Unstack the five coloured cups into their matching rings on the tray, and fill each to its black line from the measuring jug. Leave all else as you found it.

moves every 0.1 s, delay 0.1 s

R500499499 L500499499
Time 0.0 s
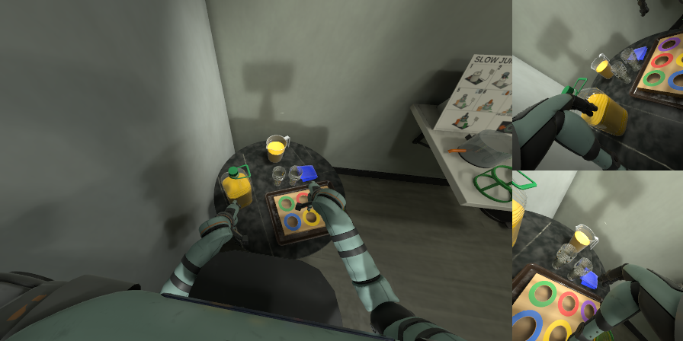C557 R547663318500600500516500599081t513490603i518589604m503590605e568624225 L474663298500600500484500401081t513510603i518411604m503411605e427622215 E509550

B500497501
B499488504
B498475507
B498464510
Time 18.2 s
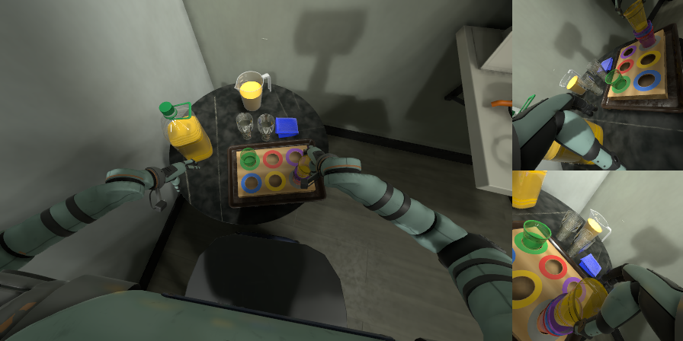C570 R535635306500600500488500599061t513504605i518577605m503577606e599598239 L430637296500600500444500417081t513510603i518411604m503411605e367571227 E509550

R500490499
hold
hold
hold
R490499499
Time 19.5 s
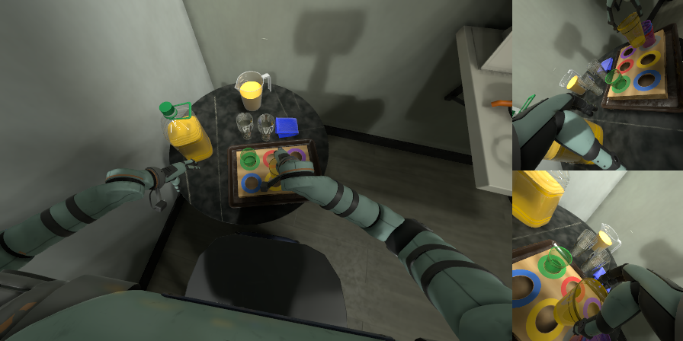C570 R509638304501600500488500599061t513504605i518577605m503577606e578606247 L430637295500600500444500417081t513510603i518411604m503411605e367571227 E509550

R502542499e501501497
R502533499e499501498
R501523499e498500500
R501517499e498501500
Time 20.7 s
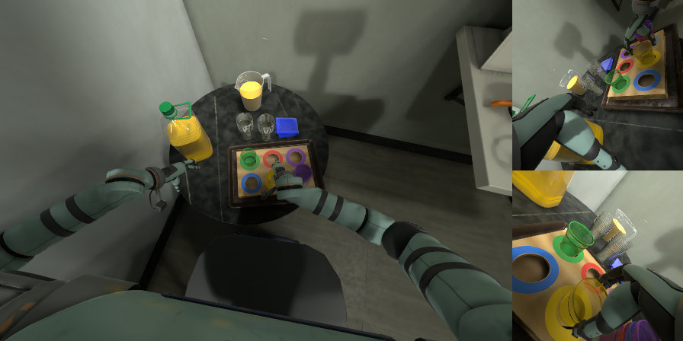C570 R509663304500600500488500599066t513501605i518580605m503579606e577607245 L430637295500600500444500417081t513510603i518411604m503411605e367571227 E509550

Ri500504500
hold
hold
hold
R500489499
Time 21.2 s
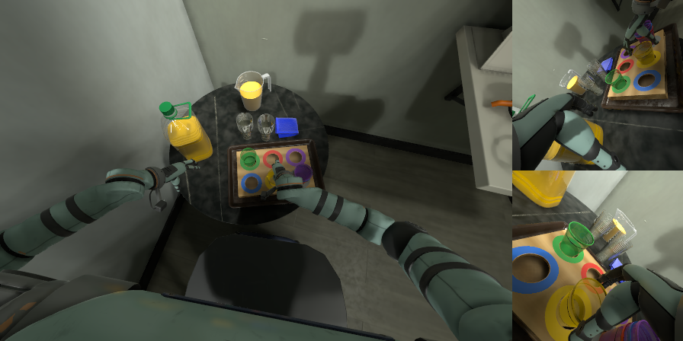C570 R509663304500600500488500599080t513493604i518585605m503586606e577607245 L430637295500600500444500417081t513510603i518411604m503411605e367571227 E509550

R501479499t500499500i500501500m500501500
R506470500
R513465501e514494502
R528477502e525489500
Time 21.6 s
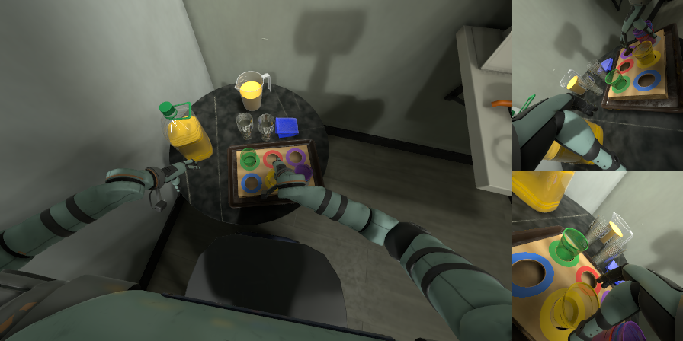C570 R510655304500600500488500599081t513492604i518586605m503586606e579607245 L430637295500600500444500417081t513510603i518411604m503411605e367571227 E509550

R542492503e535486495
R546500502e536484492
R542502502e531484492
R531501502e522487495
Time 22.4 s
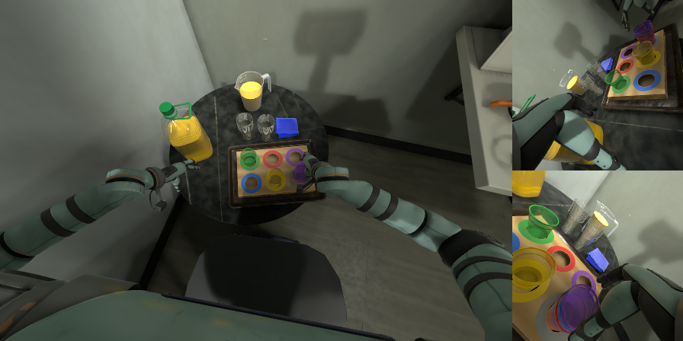C570 R535651306500600500488500599081t513492604i518586605m503586606e599597241 L430637296500600500444500417081t513510603i518411604m503411605e367571227 E509550

hold
R500506499
R500513499
R500513499
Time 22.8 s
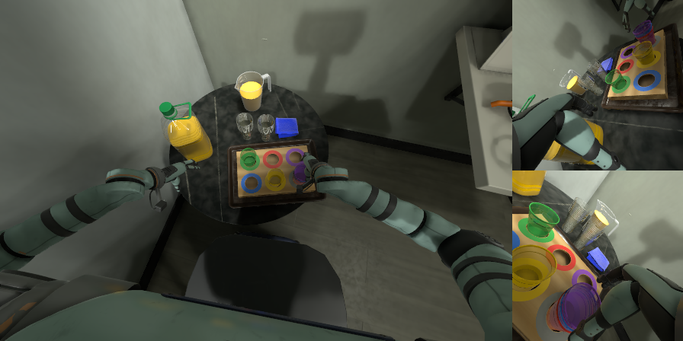C570 R535653306500600500488500599081t513492604i518586605m503586606e599597241 L430637296500600500444500417081t513510603i518411604m503411605e367571227 E509550

R500511499
R500506499
hold
hold
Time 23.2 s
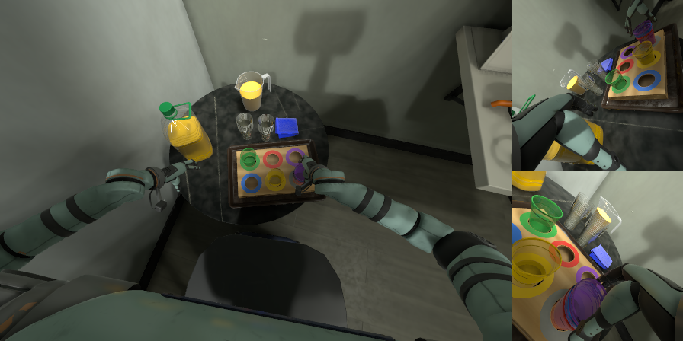C570 R535657306500600500488500599081t513492604i518586605m503586606e597599240 L430637296500600500444500417081t513510603i518411604m503411605e367571227 E509550

Rt500502500i500499500m500498499
Rt500508500i500493500m500493499
Rt500511500i500489500m500489500
Rt500511500i500490500m500493501
Rt500502499i500496499m500494500
Ri500499500m501500500
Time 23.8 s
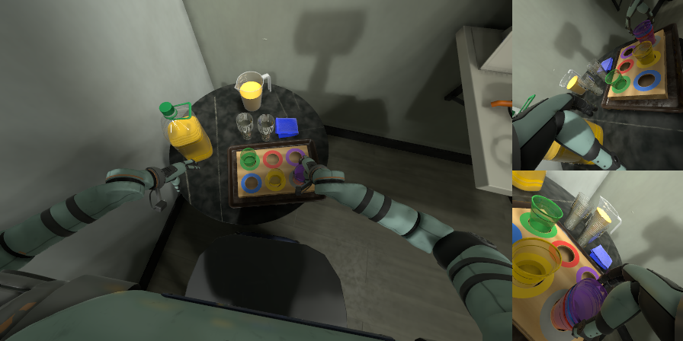C570 R535657306500600500488500599064t513501604i518577605m503577606e597599240 L430637296500600500444500417081t513510603i518411604m503411605e367571227 E509550

Rt500505501i500497501m500499500
Rt500510501i499495501m500499500
R500497499t500511501i499494501m500497500
R500491500t500511500i499492500m500495499
R501483500i500492500
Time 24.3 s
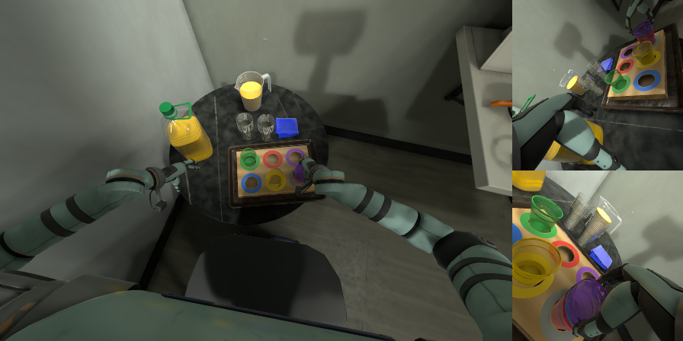C570 R535657306500600500488500599062t513502605i518577606m503577605e598599240 L430637296500600500444500417081t513510603i518411604m503411605e367571227 E509550

R501475499m500496500
R500469499e506492506
R500466500e506491509
R500466500e506492508
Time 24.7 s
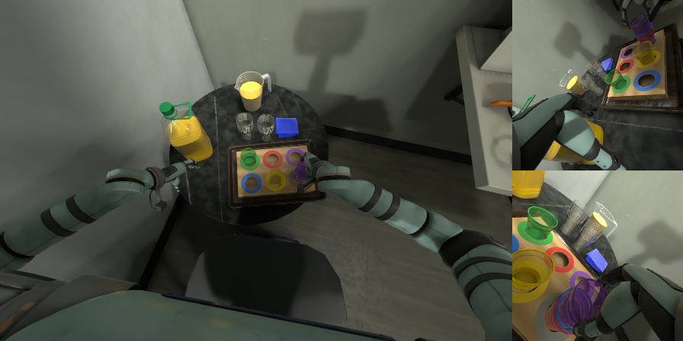C570 R535647306500600500488500599061t513503605i518576605m503576605e600596241 L430637296500600500444500417081t513510603i518411604m503411605e367571227 E509550

R500473499e503494506
R501481499e502496505
R501490500e501498503
Re500500502
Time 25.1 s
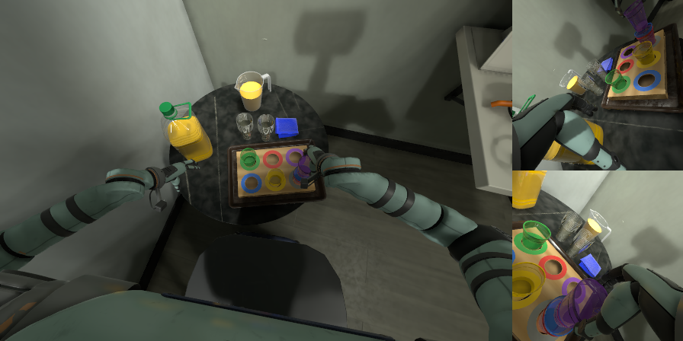C570 R535635306500600500488500599061t513503605i518576605m503576605e602594243 L430637296500600500444500417081t513510603i518411604m503411605e367571227 E509550

hold
R500499499
R500498500
R499498509
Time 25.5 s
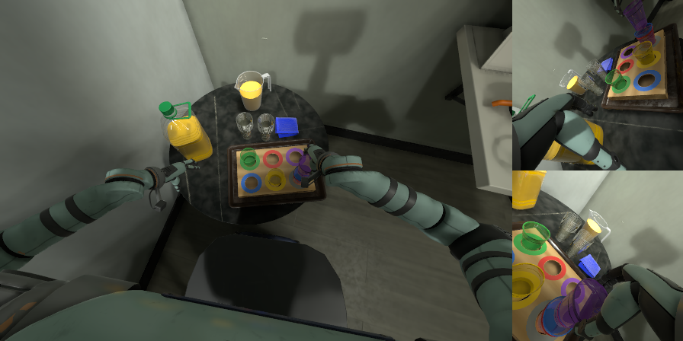C570 R535635306500600500488500599061t513503605i518576605m503576605e602593244 L430637295500600500444500417081t513510603i518411604m503411605e366571227 E509550

R499499520
R498499532
R497499540
R497499544
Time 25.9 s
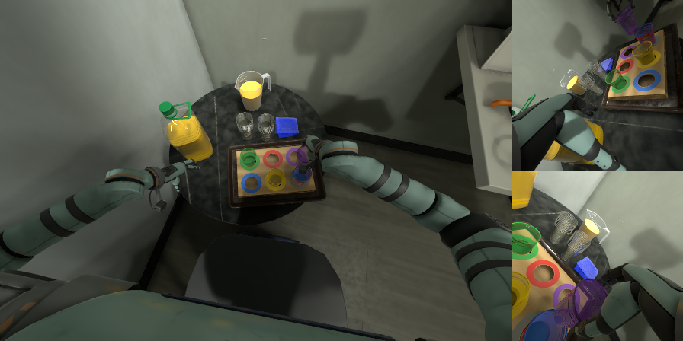C570 R534635317500600499488501599061t513503605i518576605m503576605e599592249 L430637295500600500444500417081t513510603i518411604m503411605e366571227 E509550

R497503542e483492526
R499520527e485499514
R500537510e487508501
R500542500e488512495
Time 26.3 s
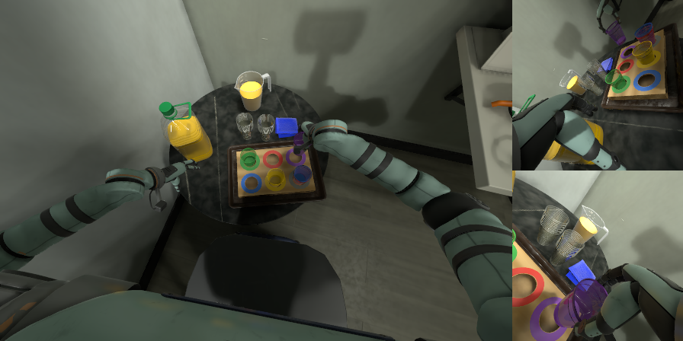C570 R533642332500600499488501599061t513503605i518576605m503576605e592591259 L430637295500600500444500417081t513510603i518411604m503411605e367571227 E509550

R500539498e488512495
R501531498e490509497
R501522499
R500516499
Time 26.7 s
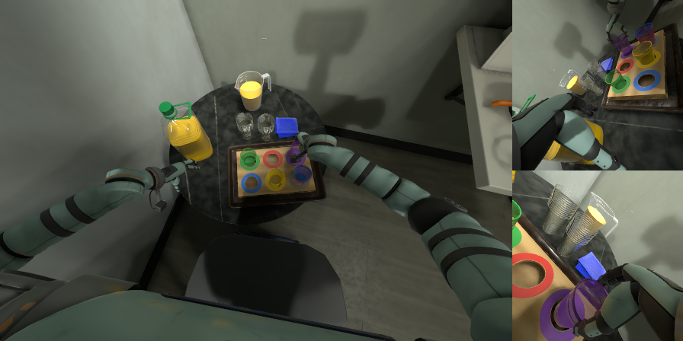C570 R533658332500600499488501599061t513503605i518576605m503576605e587595257 L430637295500600500444500417081t513510603i518411604m503411605e367571227 E509550

R500513498t501507500i500495500
R501507499t500502500i500498500m500499500
Rt500499500i500501500m500501500
R500498499t500499500i500502500m500502500
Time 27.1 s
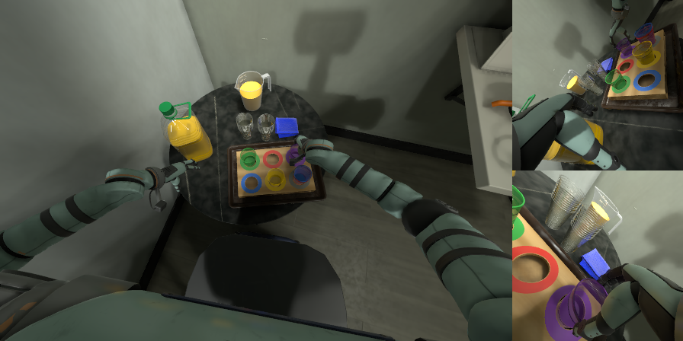C570 R533663332500600500488500599062t513502604i518576605m503576605e585597256 L430637295500600500444500417081t513510603i518411604m503411605e367571227 E509550

Rt500499500i500502500m500502500
Rt500498500i500502500m500503500
Rt500495500i500506500m500506500
Rt500493500m500508500
Ri500505500
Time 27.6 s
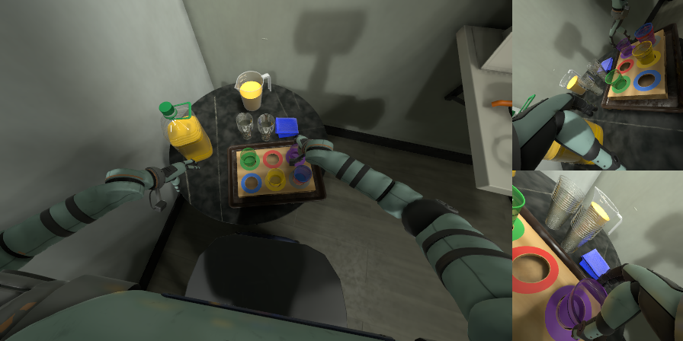C570 R533663332500600500488500599069t513499604i518580605m503580605e585597256 L430637295500600500444500417081t513510603i518411604m503411605e367571227 E509550

hold
hold
hold
R501490499
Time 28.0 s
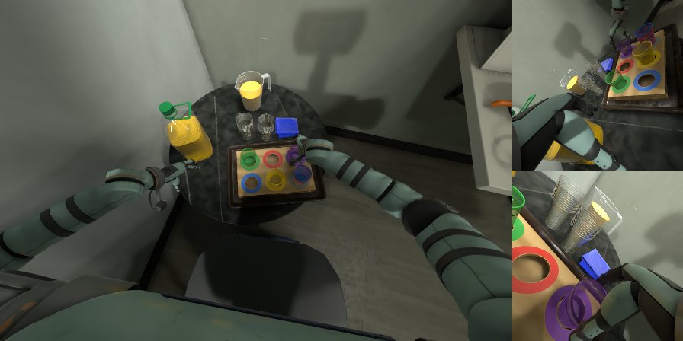C570 R533663332500600500488500599080t513493604i518585605m503586605e585597256 L430637295500600500444500417081t513510603i518411604m503411605e367571227 E509550

R501481498t500499500i500501500m500501500
R501475491
R502473482
R502483469e517500483
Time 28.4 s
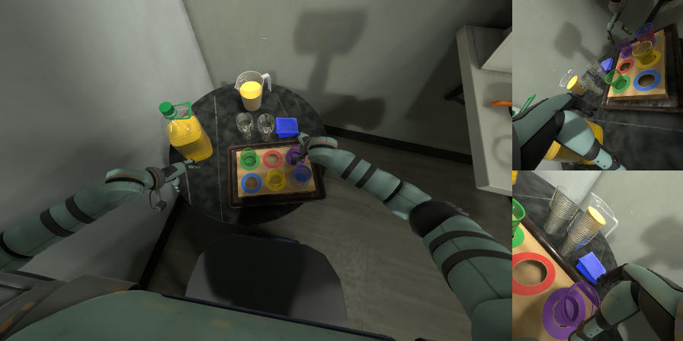C570 R533655329500600500488500599081t512492604i518586605m503586605e588596255 L430637295500600500444500417081t513510603i518411604m503411605e367571227 E509550

R503496459e517504475
R504501458e515507473
R504502462e512506475
R502501472e508503482
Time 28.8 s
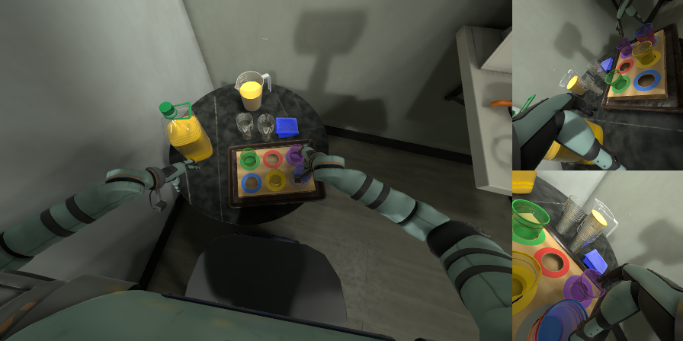C570 R535653313500600500488500599081t513492604i518586605m503587605e595598245 L430637295500600500444500417081t513510603i518411604m503411605e367571227 E509550

R501500482
R501500491
hold
hold
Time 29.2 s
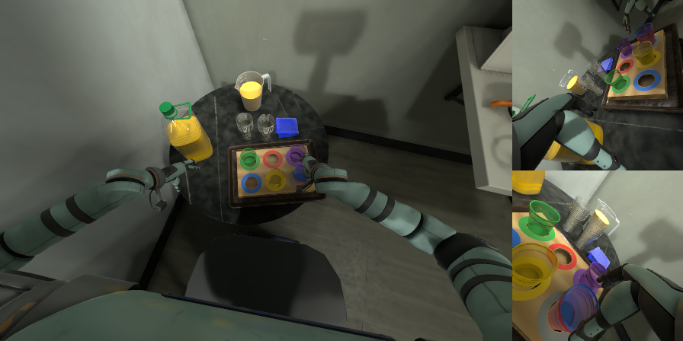C570 R538657304500600500488500599081t513492604i518586605m503587605e601603237 L434641294500600500444500417081t513510603i518411604m503411605e370575226 E509550

hold
R500499499
R500503499
R500509499
R500513499
R500513499
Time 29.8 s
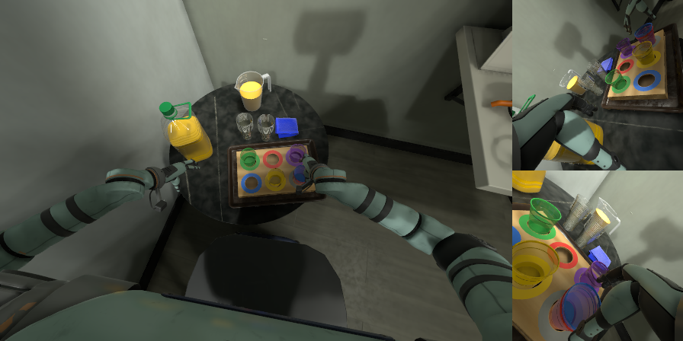C570 R535656306500600500488500599081t513492604i518586605m503587605e597599239 L430637296500600500444500417081t513510603i518411604m503411605e367571227 E509550

R500509499
hold
hold
Rt500502500i500499500m500498500
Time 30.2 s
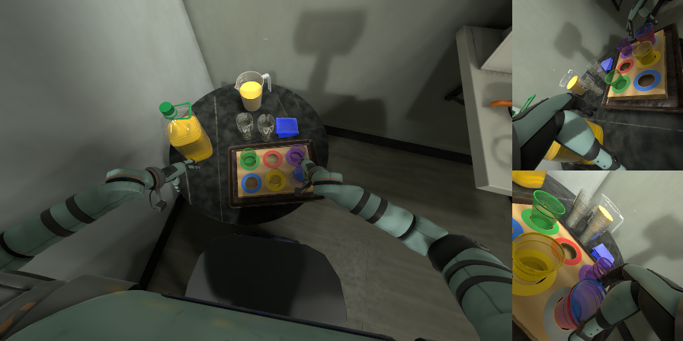C570 R535660306500600500488500599081t513492604i518586605m503587605e596600238 L430637296500600500444500417081t513510603i518411604m503411605e367571227 E509550

Rt500508500i500493500m500492500
Rt500511501i500489500m500488500
Rt500511500i500490500m500489500
Rt500501500i500499500m501500500
Rt500504501i499498501m500502500
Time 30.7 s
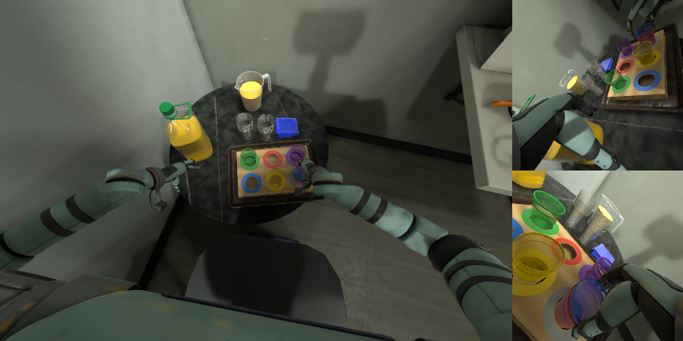C570 R535660306500600500488500599064t513501605i518577605m503577605e596600238 L430637296500600500444500417081t513510603i518411604m503411605e367571227 E509550

R500497500t500509501i499496501m500501500
R500491500m500498500
R500483500i500494500
R501475499i500493500m500497500e506494505
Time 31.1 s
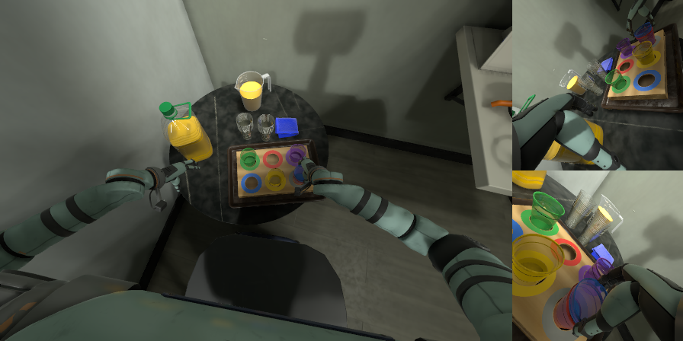C570 R535659306500600500488500599063t512503605i517578606m503578606e596600238 L430637296500600500444500417081t513510603i518411604m503411605e367571227 E509550

R500469499e507492506
R500466500t501508500i500493500m500497500e506493506
R500466500e505493506
R500473499e504495506
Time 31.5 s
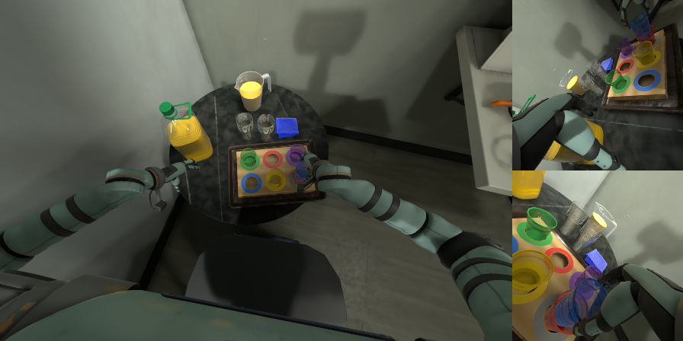C570 R535646306500600500488500599062t512503605i518577606m503577606e599597240 L430637296500600500444500417081t513510603i518411604m503411605e367571227 E509550

R501481499e502496504
R501490499t500509500i500492501m500497500e501498503
hold
hold
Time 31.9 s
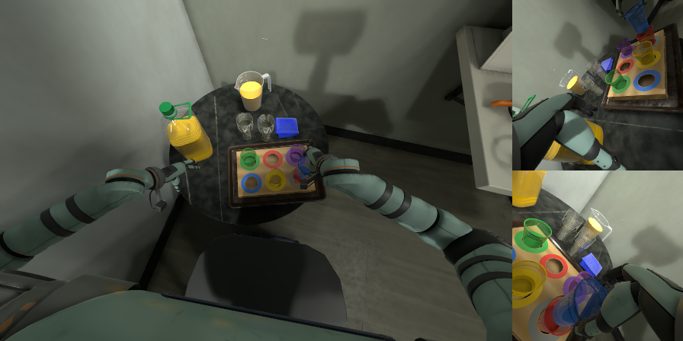C570 R535638306500600500488500599061t513503605i518577605m503577606e600595242 L430637295500600500444500417081t513510603i518411604m503411605e367571227 E509550

hold
R487499499
R473499497
R461499496
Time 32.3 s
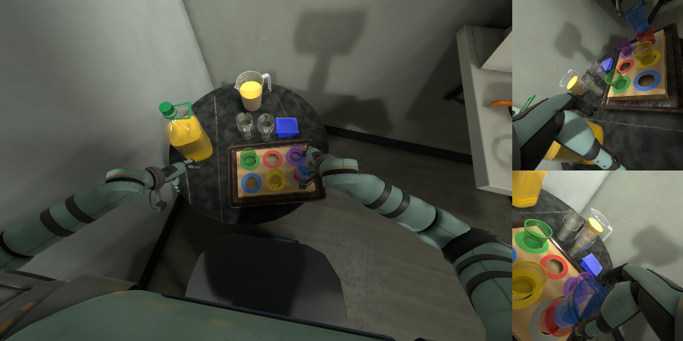C570 R533638306500600500488500599061t513503605i518576606m503576606e599597242 L430637295500600500444500417081t513510603i518411604m503411605e366571227 E509550

R451499495e459517513
R446498495e454515514
R446498495e452513512
R446498495e451510511
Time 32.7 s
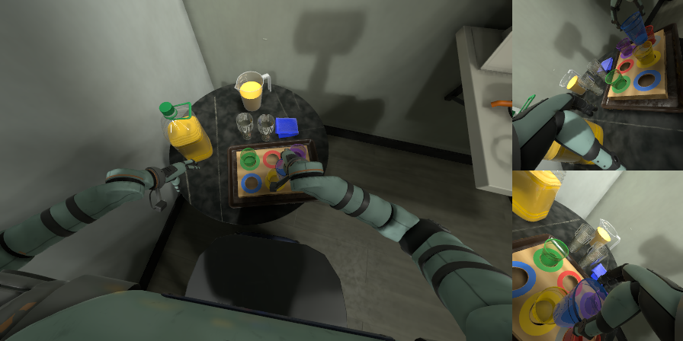C570 R512638304500600500488500599061t513503605i518576606m503576606e581604247 L430637296500600500444500417081t513510603i518411604m503411605e367571227 E509550

R447499495e452506510
R451504495e457502508
R458513496e465500506
R476529497e482499504
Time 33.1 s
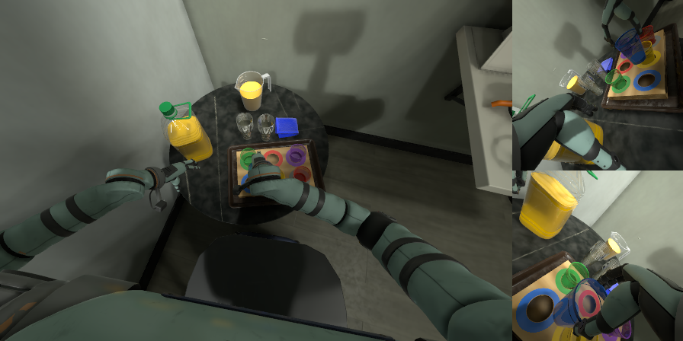C570 R489639303501600499488501599061t513503605i518576606m503576606e560607251 L430637295500600500444500417081t513510603i518411604m503411605e367571227 E509550

R493542499e497499502
R501539500e502499501 L501498499
R503530499e501499501
R502522499e500499501
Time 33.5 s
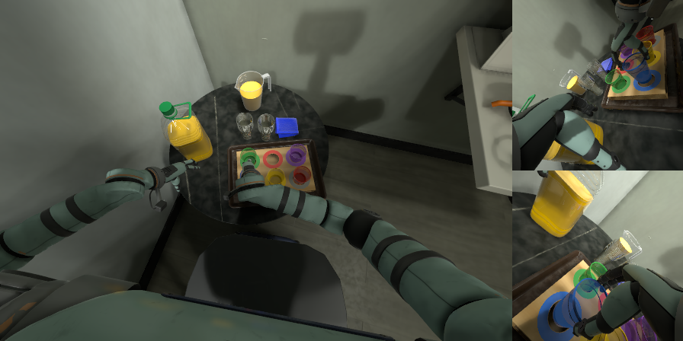C570 R482655302501600500488500599061t513503605i518576606m503576606e555607252 L431637295500600500444500417081t513510603i518411604m503411605e367571227 E509550

R501516499t501508500i500495500
R501508499t500503500i500498500m500499500
Rt500499500i500501500m500501500
Rt500499500i500501500m500502500
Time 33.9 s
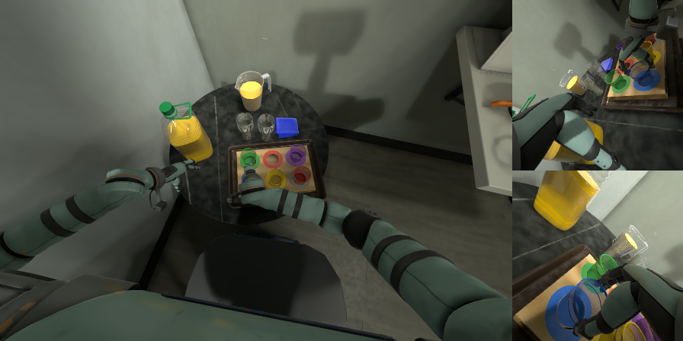C570 R483663302500600500488500599061t513503605i518576606m503576606e555607252 L431637295500600500444500417081t513510603i518411604m503411605e367571227 E509550

Rt500498500i500502500m500502500
Rt500498500i500502500m500503500
Rt500494500i500506500m500507500
Rt500494500i500506500m500507500
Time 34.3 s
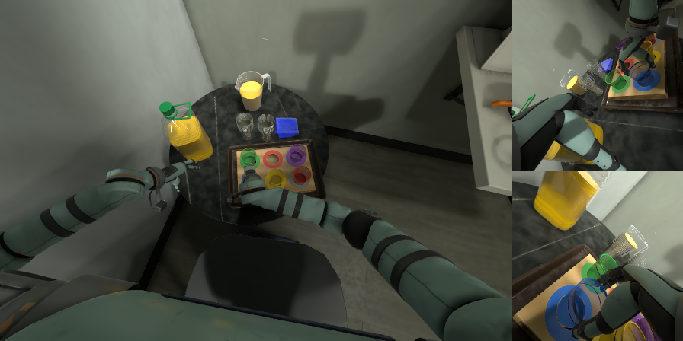C570 R483663302500600500488500599066t512500605i518579606m503578606e555607252 L431637295500600500444500417081t513510603i518411604m503411605e367571227 E509550

Rt500495500
hold
hold
hold
R501490500i500501500
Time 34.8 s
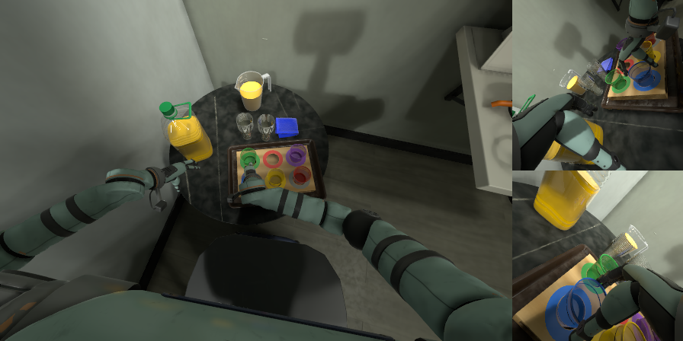C570 R483663302500600500488500599079t512494605i518585606m503585606e555607252 L431637295500600500444500417081t513510603i518411604m503411605e367571227 E509550

R503481500t500498500m500502500
R516480500
R530484501i499501500e529499499
R541491502e537496499
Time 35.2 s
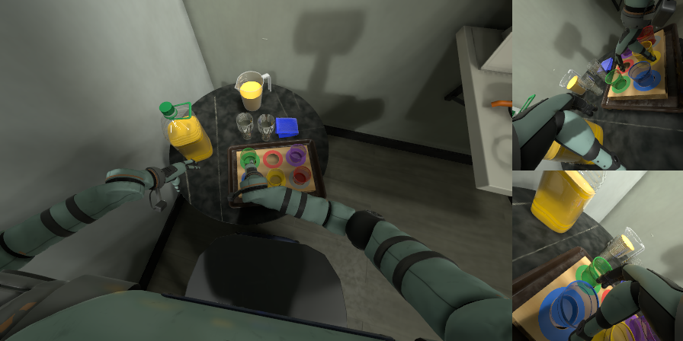C570 R486657302500600500488500599081t512492604i518585606m503586606e559607251 L431637295500600500444500417081t513510603i518411604m503411605e367571227 E509550

R547497503e541494497
R548500503i500501500e542492495
R549501503e541489494
R549501504e540486494
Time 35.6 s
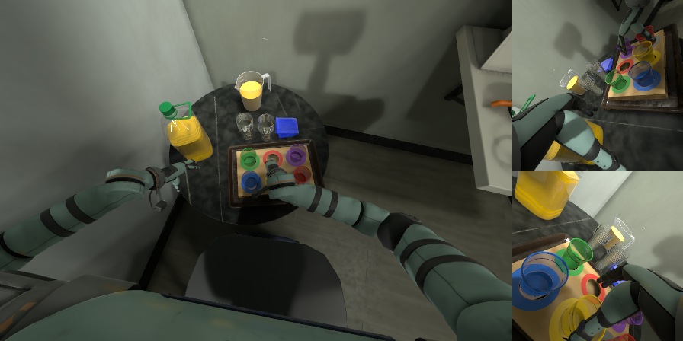C570 R505655304500600500488500599081t512492604i517586605m503587606e576605250 L430637295500600500444500417081t513510603i518411604m503411605e367571227 E509550

R548501504e538484493
R545501503e534484493
R540500502e529485494
R529500501e520488495
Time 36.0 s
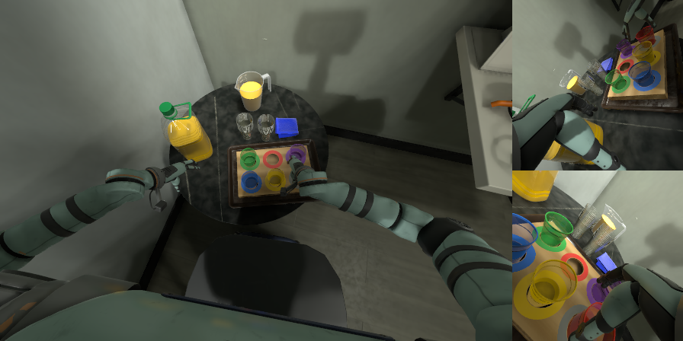C570 R526656306500600500488500599081t512492604i518586605m503587606e593598246 L430637295500600500444500417081t513510603i518411604m503411605e367571227 E509550

R518499501e512492497
R509499500e505496499
Re501499501
hold
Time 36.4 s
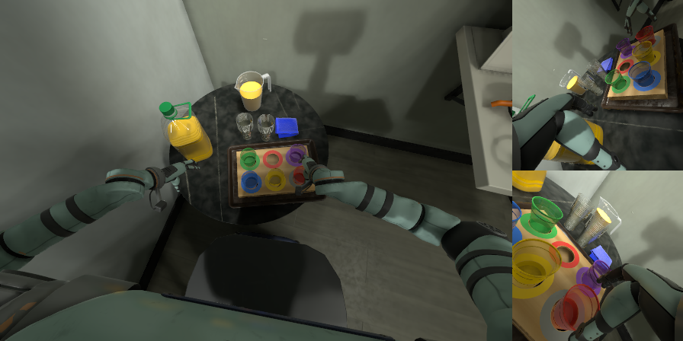C570 R535657306500600500488500599081t512492604i518586605m503587606e600594245 L430637295500600500444500417081t513510603i518411604m503411605e367571227 E509550

R500498500
R500499500
R500506499
R500512499
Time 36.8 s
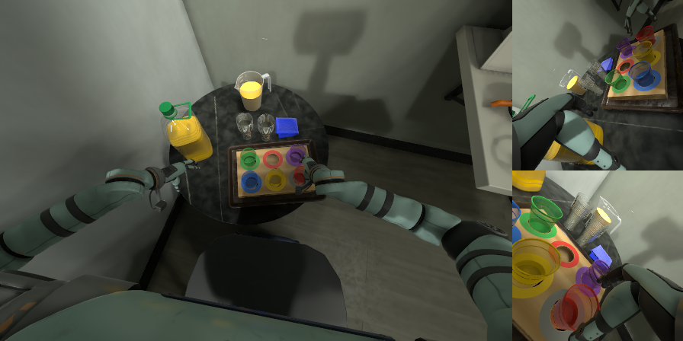C570 R535657306500600500488500599081t512492604i518586605m503587606e600594245 L430637295500600500444500417081t513510603i518411604m503411605e367571227 E509550

R500513499
R500511499
R500506499
hold
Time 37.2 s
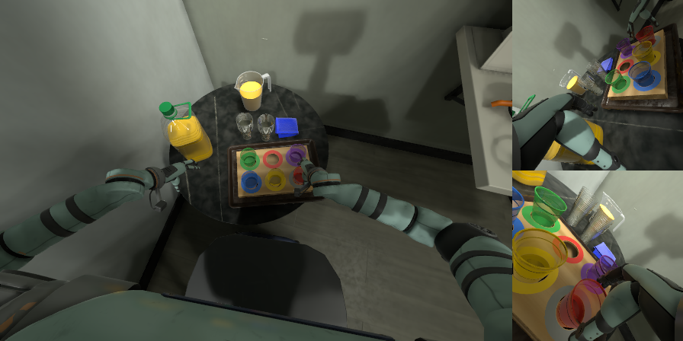C570 R535663306500600500488500599081t512492604i518586605m503587606e598596244 L430637295500600500444500417081t513510603i518411604m503411605e367571227 E509550

hold
Rt500505501i500499500m500498500
Rt500511501i500494500m500493500
Rt500512501i500490500m500489500
Rt500505500m500489500
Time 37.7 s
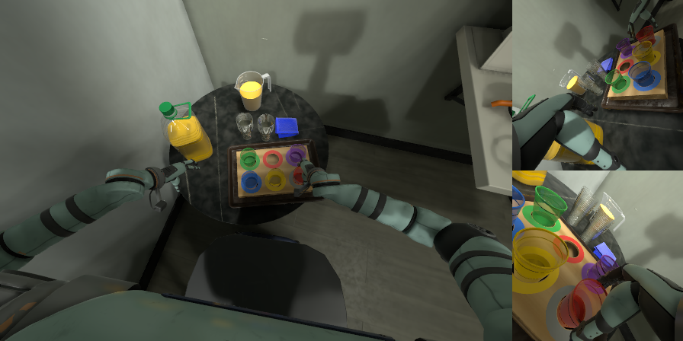C570 R535663306500600500488500599071t512498605i517581606m503583606e598597244 L430637295500600500444500417081t513510603i518411604m503411605e367571227 E509550

Ri500497499m500496499
Ri500501500m500501500
Rt500506500i500500501m500501499
Rt500511501i500497501m500498500
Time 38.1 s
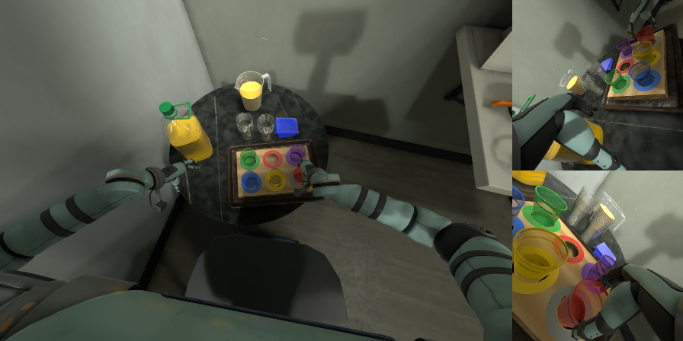C570 R535663306500600500488500599065t512500604i518578605m503577605e598597244 L430637295500600500444500417081t513510603i518411604m503411605e367571227 E509550

R501497499t501512501i500493501m500496500
R501490499t501509500
R500482500t501509500i500492500m500495500
R500473500t500509500e507491505
